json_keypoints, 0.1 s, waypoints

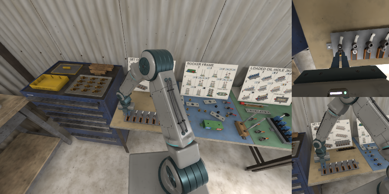R 475 247 50, 0 0 -100, -21 -98 0, 7. Base. Head -4 48. Camera 2 144 756, 67 -5 -74, -7 -100 0
{"arm": {"points": [474.9, 246.6, 170.2, 477.4, 259.9, 50.2, 471.8, 233.3, 50.2]}, "base": [0.0, 0.0, 0.000], "head": [-0.072, 0.838]}

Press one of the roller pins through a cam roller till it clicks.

{"arm": {"points": [474.5, 246.6, 171.2, 476.9, 259.7, 51.2, 471.3, 234.0, 51.2]}, "base": [0.0, 0.0, 0.001], "head": [-0.068, 0.838]}
